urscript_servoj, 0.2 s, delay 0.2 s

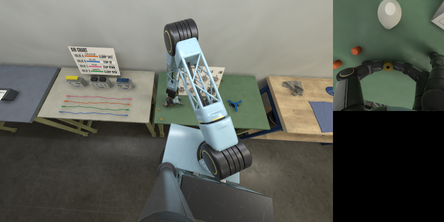R joints -34 66 -1 113 48 0 43, 499 281 8, 1 -1 -100, 54 -84 2, 21, tips 0 -24 157, 30 110 167, 0 20 160, -30 112 167. Torso joints 846. Camera -4 217 1072, 37 9 -92, 23 -97 0
servoj([-0.5944, 1.1600, -0.0175, 1.9781, 0.8376, -0.0017, 0.7502])
rq_move(220)
set_thumb([0.000, -0.024, 0.157])
set_index([0.030, 0.110, 0.167])
set_middle([0.000, 0.020, 0.160])
set_ring([-0.030, 0.112, 0.167])
set_torso([0.846])

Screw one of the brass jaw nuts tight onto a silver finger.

servoj([-0.5312, 1.0391, -0.0356, 2.0663, 0.7998, 0.0467, 0.7148])
rq_move(245)
set_thumb([0.000, -0.019, 0.155])
set_index([0.030, 0.097, 0.175])
set_middle([0.000, 0.011, 0.156])
set_ring([-0.030, 0.108, 0.170])
